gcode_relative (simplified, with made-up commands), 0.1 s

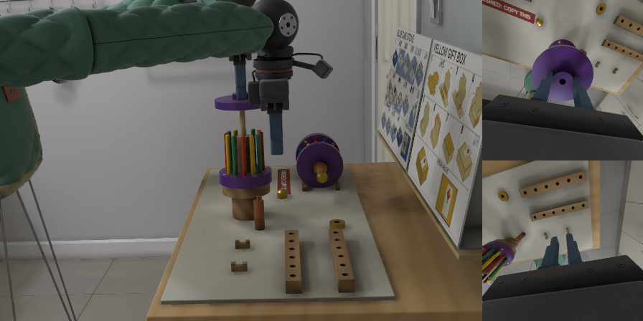R 739 -484 239, 0 0 -100, -10 -100 0, 16. L 690 -188 291, 0 0 -100, 0 -100 0, 38. Camera 647 -1590 509, 2 97 -26, 100 -4 -5

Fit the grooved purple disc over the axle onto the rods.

T1 G91 G1 X0.0 Y0.1 Z0.0
T2 G91 G1 X0.3 Y0.1 Z-2.7 A0.0 B0.0 C0.0 S28.3
